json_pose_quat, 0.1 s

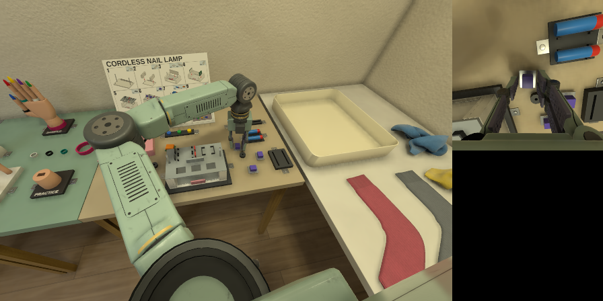R 685 -225 27, 0 0 -100, -30 -95 0, 36. Base. Camera 230 -25 546, 63 -21 -75, -31 -95 0
{"arm": {"position": [0.685, -0.225, 0.027], "rotation": [0.001, -0.988, 0.154, -0.001], "gripper": 0.036}, "base": [0.000, 0.000, 0.000]}

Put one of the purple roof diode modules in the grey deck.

{"arm": {"gripper": 0.000}}
